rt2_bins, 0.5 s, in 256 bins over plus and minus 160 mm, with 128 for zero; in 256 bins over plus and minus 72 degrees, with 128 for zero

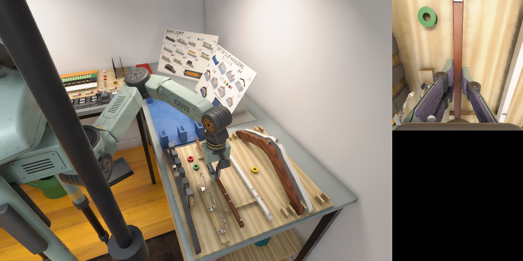R 617 -55 49, 1 0 -100, 100 -4 1, 10. Base. Camera 376 -520 681, 27 73 -63, 93 -37 -3

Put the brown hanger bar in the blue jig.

0 123 206 156 128 130 128 255 128 128 128
